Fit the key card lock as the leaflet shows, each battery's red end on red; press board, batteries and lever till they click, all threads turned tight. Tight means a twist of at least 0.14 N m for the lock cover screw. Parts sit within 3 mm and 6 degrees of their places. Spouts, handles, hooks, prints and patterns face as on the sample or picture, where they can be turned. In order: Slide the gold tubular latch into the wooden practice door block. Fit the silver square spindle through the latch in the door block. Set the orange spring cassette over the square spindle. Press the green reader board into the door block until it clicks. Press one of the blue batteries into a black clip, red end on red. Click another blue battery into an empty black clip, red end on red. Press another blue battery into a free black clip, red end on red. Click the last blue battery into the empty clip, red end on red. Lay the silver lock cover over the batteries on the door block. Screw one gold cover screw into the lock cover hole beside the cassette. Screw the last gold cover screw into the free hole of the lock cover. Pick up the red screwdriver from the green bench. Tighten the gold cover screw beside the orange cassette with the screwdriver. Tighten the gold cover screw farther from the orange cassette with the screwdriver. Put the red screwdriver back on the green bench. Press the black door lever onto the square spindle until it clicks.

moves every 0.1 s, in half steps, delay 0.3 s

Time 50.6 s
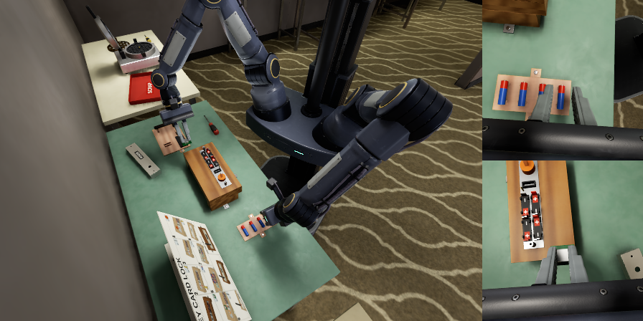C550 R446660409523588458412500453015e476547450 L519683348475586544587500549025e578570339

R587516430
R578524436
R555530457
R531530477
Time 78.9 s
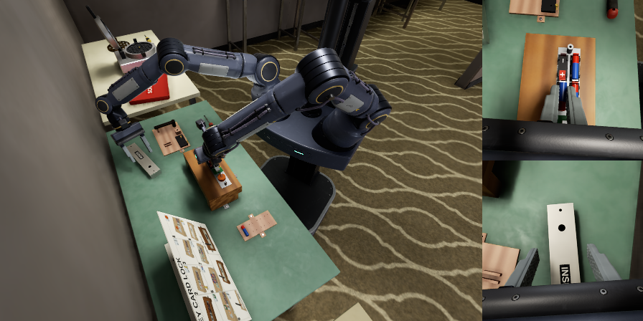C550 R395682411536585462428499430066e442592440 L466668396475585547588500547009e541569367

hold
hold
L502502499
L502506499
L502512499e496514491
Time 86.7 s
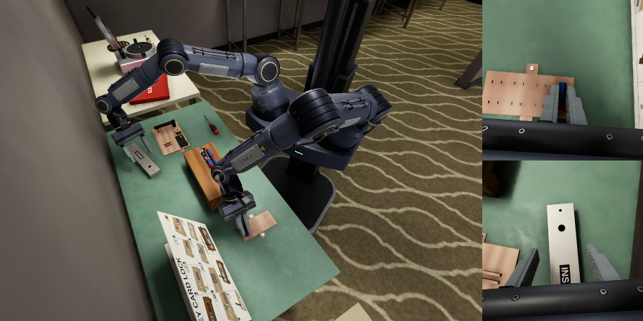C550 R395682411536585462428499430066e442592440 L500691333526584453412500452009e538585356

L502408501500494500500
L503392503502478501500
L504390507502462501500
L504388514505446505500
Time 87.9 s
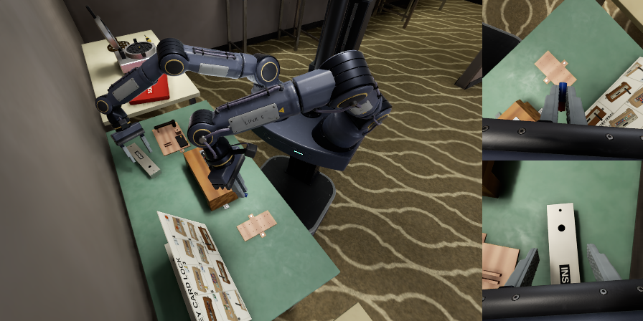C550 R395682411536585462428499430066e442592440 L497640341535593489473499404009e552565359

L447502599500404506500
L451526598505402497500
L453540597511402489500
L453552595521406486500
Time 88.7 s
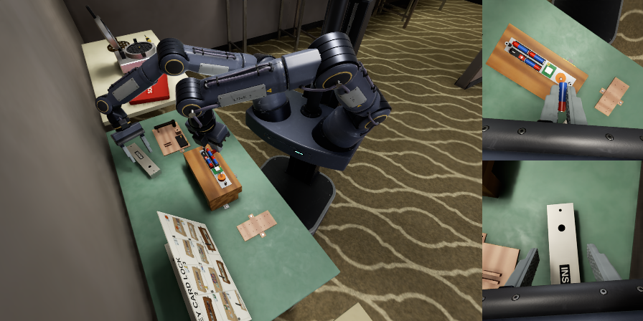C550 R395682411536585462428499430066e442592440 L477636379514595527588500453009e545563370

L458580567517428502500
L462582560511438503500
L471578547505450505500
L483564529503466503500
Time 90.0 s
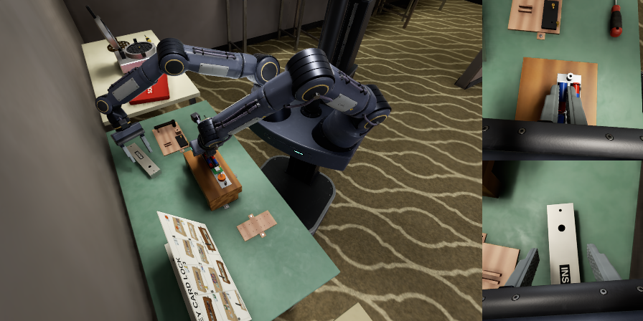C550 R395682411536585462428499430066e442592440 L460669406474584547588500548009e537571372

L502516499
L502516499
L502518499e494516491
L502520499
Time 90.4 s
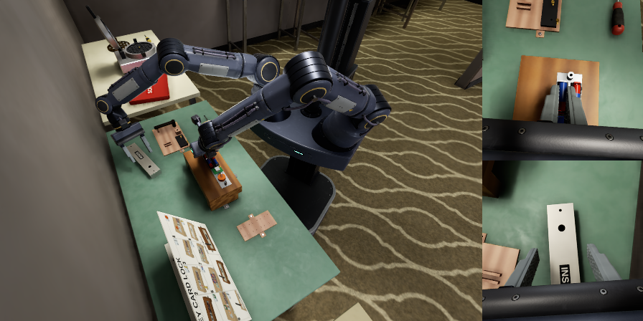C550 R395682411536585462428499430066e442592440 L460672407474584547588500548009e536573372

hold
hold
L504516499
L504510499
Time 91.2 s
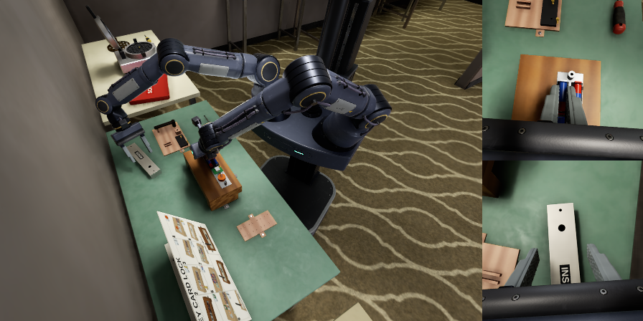C550 R395682411536585462428499430066e442593440 L460673407474584548588500548009e535574371

R502504501
R501516502
R500532500
R502540499
R502536499
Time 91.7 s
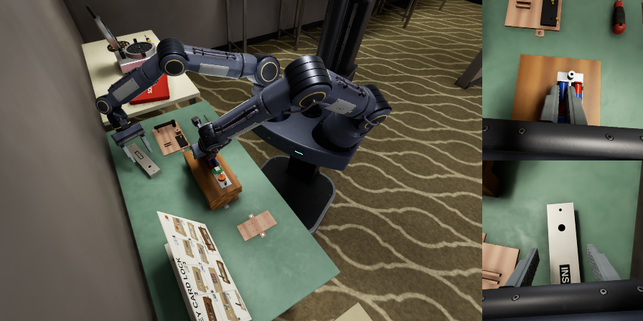C550 R395683411536585462428499430066e442593440 L460673407474584548588500548009e535574371

R502524499
R502510501
hold
R502498501
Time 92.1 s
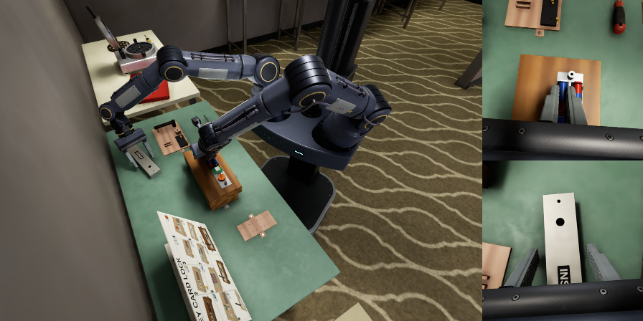C550 R395690411536585462428500430066e440598440 L460673407474584548588500548009e535574371

hold
R502498499 L502498499500500500500
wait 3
R502498501500500500460 L502498499500500500510
R502498501500500500460 L502498499500500500504
R502498499500500500460
hold
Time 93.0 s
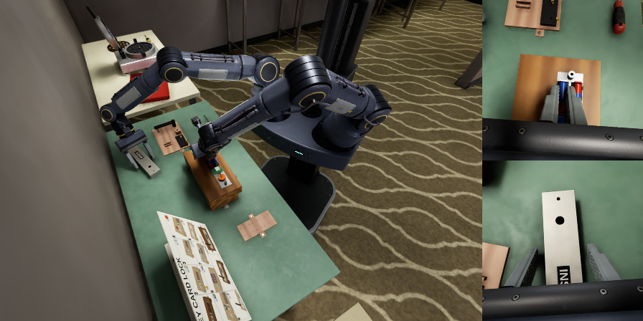C550 R395692411536585462428499430066e440599440 L460673407474584548588500548009e535574371

R502496501500500500460
R502498501500500500490
R502496501500500500490
R504486499500500500490 L502488501498500501500
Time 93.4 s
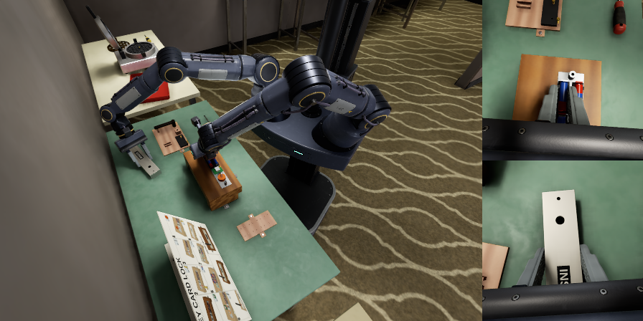C550 R395692410536585462428500430045e440599440 L459673406474584548588500548013e535574371

R504470499 L504474499
R512442499500502500500 L511450489500498500500
R526418495500504500500 L524434475500496500500
R544408488500506500500 L544434455500494500500
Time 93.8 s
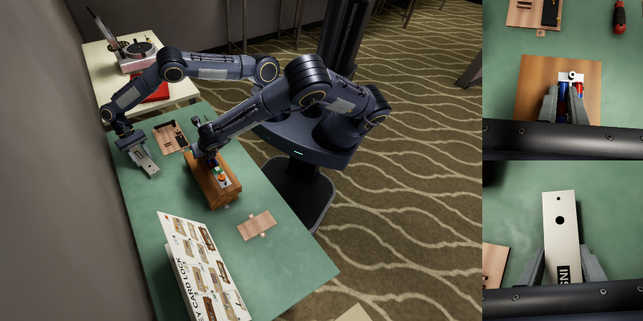C550 R395691411536585462428500430045e440599440 L459673406474584547588500548013e535574371

R560414484500506500500 L562446438498492501500
R573426481500508500500 L572462427499492498500
R585434476500508500500 L575472422499492498500
R592444474500508500500 L576482420499490498500
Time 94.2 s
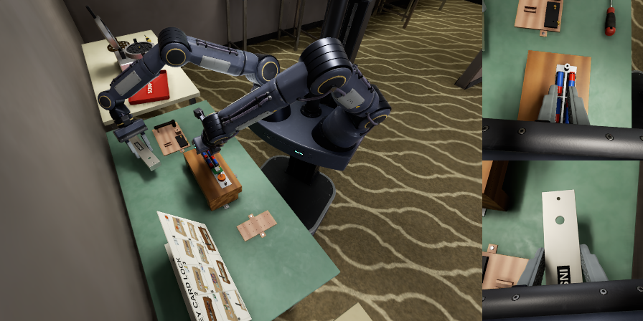C550 R400677409535585461426500433045e445584440 L464661401473584546586500550013e543565370

R594452473499508498500 L578486419498488501500
R595460475499508498500e562436506 L577492424498490501500
R599466474500510500500 L578496419498488499500
R600474472500510500500 L576500420499488498500
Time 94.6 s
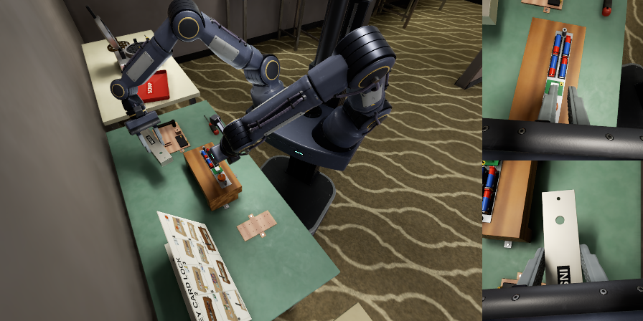C550 R418663404532585459422499438045e458565441 L480655384470585543582500557013e558557364

R600478472498510499500 L577500422499488498500
R602484471498508499500 L577502422499490498500
R602492471500508500500 L577504422498490499500
R604502471500508500500 L576506420498488499500
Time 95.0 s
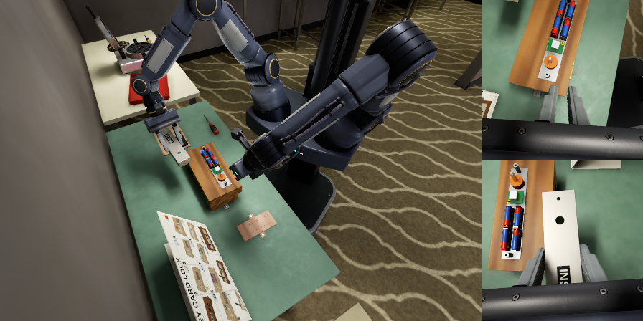C550 R438657398530585456418500443045e471552444 L496654367467585540577500564013e572553359

R600508472500506500500 L577508422499488498500
R592524474500506500500 L576510420500490500500e548508479
R579538477 L574510420500492500500e544512478
R554542486499504498500 L575510422498492499500
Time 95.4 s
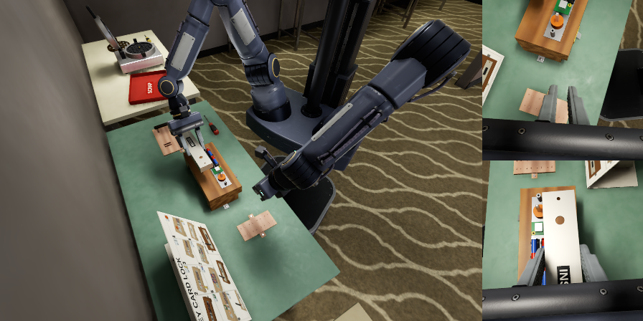C550 R459657392527585454414499449045e480545448 L512655350464586536572500570013e583552356

R526534495 L572510427498494499500
R506522500 L557510443499496498500
R502508501 L539508461500496500500
L518504483
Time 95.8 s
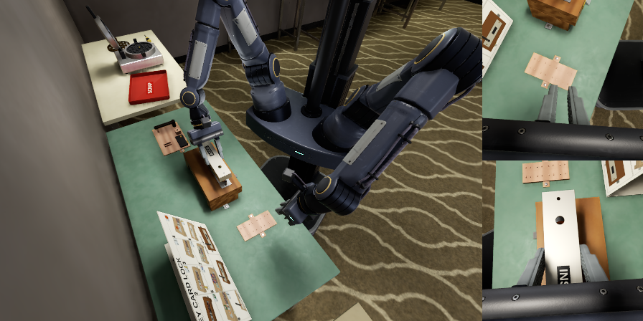C550 R473664387526585453413500451045e481545445 L527658334463586534567500574013e592554352

L507500494
hold
hold
L501498502
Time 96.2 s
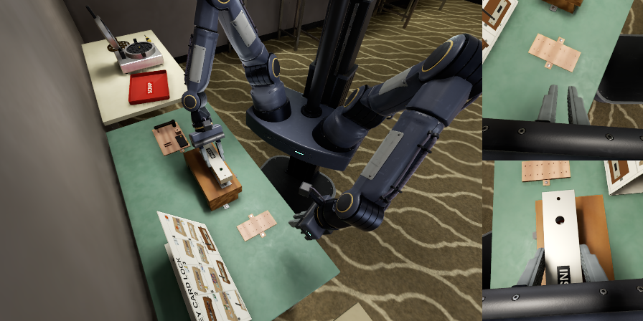C550 R474666387526584453413500451045e479547444 L534659327462586533566500575013e596555350

hold
hold
R499500502 L499498502
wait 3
R501498502501500502500
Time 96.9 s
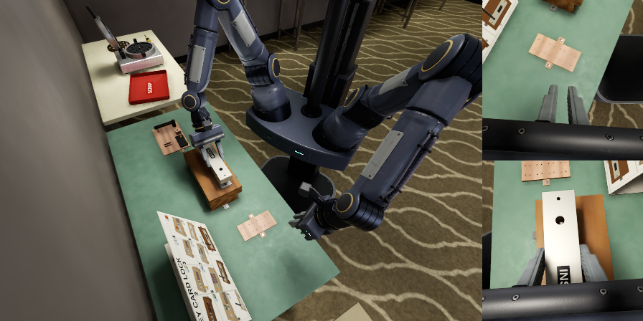C550 R473666387526584453413500451045e479547444 L534659327462586533566500575013e596555350

R502502501503500503500
R502506499
R502508499
R501508502
R501510502
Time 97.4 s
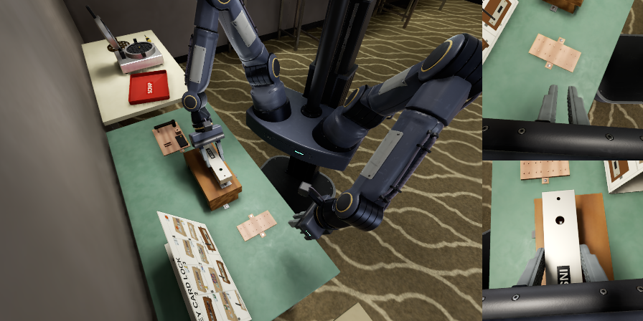C550 R474667387525585454413499451045e480547443 L534659327462586533566500575013e596555350

R501510502
R501510502
R501510502
R501510502
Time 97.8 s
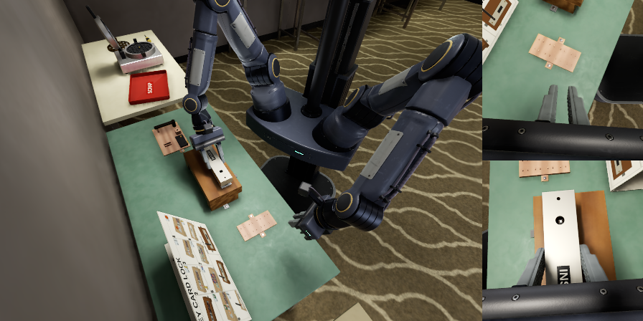C550 R474669387525585454413499451045e478548442 L534659327462586533566500575013e596555350

R501510502
R501510502
R501510502
R501510502
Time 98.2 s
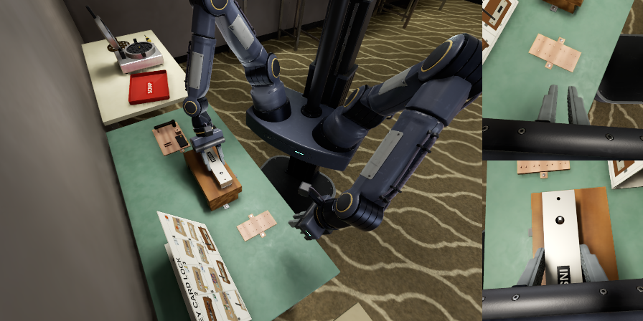C550 R473672387525585454413499451045e476550441 L534659327462586533566500575013e596555350

hold
R501498502
hold
hold
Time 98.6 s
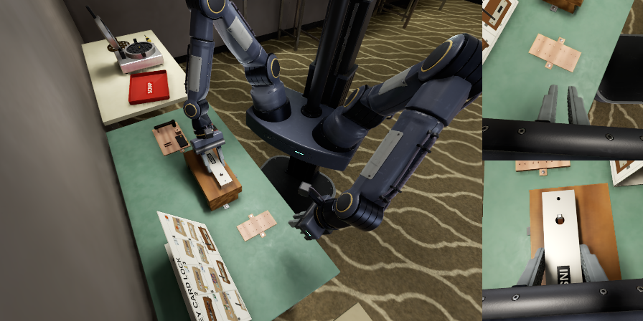C550 R473674387525585454413499451045e474551439 L534659327462586533566500575013e596555350

hold
hold
hold
R501498502500500500510
R502498501500500500508
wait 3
R501490502
R501474502
R498454507501492502500
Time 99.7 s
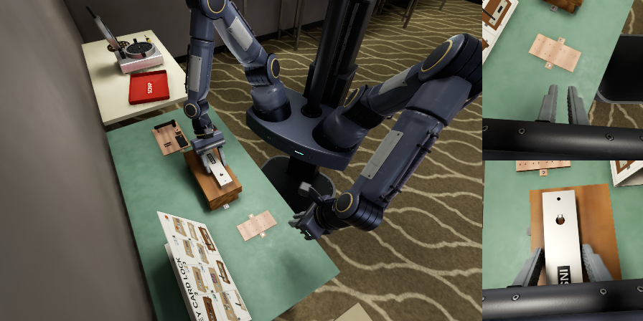C550 R474674387525585454413499451053e474551440 L534659327462586533566500575013e596555350

R492440517505480505500
R477442539510462508500
R460458566513446511500
R445482589514432515500
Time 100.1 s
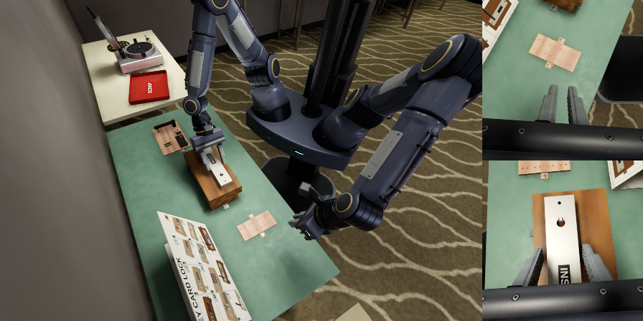C550 R473669388526585455414499450053e478548442 L534659327462586533566500575013e596555350

R441500596515422519500
R438514595514414523500
R439522591511412524500
R440530586507412525500
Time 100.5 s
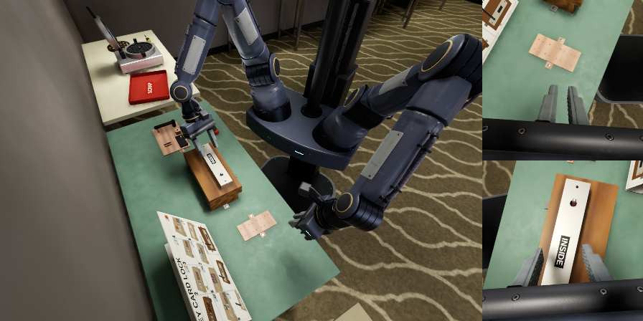C550 R466660399532591472436498423053e483544447 L534659327462586533566500575013e596555350

R439534582503414526500
R439542582499414527500
R438548580494416524500
R441554574492422523500
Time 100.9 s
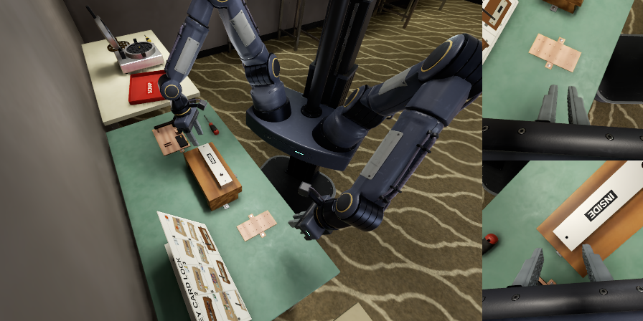C550 R455663416527596495484499401053e480546447 L534659327462586533566500575013e596555350

R448558563492434519500
R464554545493452512500
R480544528496470507500
R492526510497486505500
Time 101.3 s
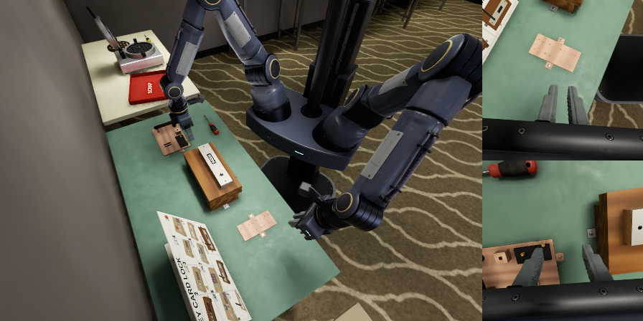C550 R442673432509600503544499410053e473549451 L534659327462586533566500575013e596555350

R501510502
hold
hold
R501500502500500500468
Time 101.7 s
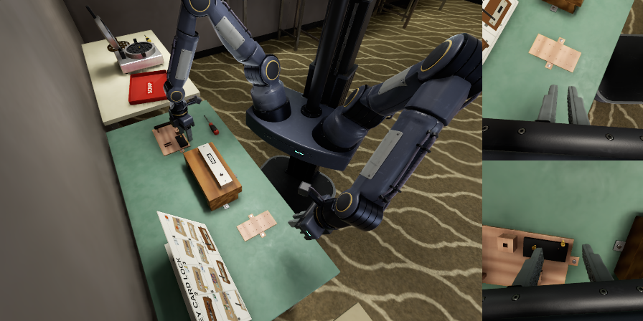C550 R435683440500600500569500428053e466553453 L533659327462587533566500575013e596555350

R501508502
R502520499
R502528499
R502530499
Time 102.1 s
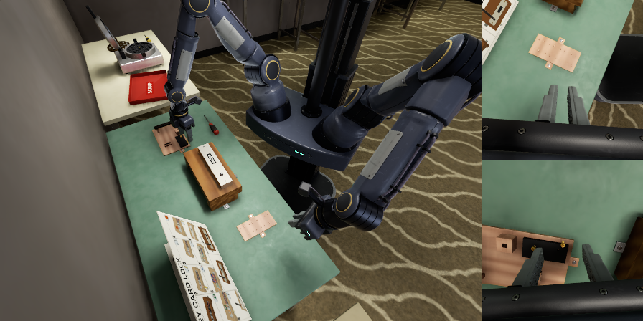C550 R436684440500600500569500428052e465554453 L534659327462587533566500575013e596555350

R501518502
hold
hold
hold
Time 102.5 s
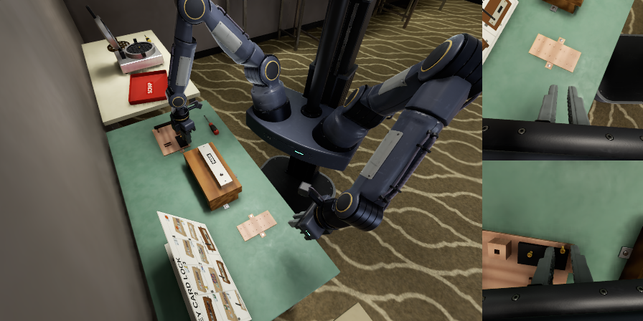C550 R436690440500600500569500428021e462557451 L533659327462587533566500575013e596555350

R502500499500500500479
hold
hold
R501498502
hold
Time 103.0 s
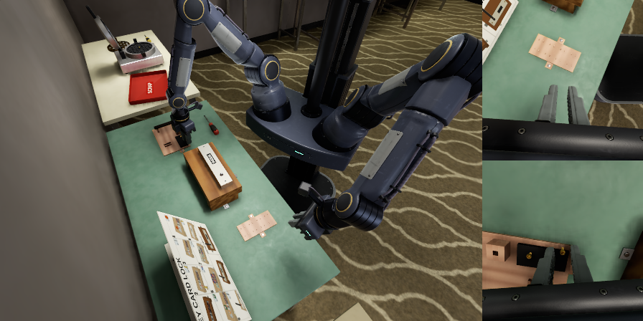C550 R436690440500600500569500428021e461558451 L533659327462587533566500575013e596555350

hold
R502490501
R502476501500496500500
R505454495500486500500
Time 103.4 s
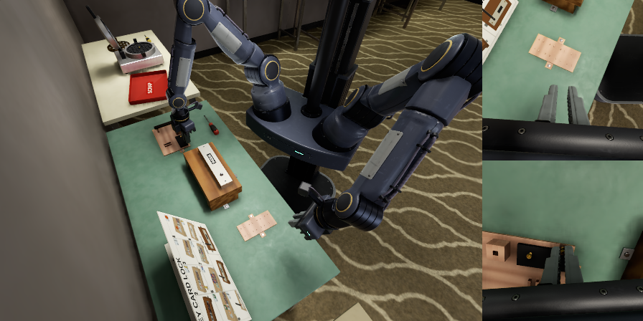C550 R436690440500600500569500428006e461558451 L533659327462587533566500575013e596555350

R509430487500468500500
R520418472500450500500
R532416456500434500500
R544426441500422500500
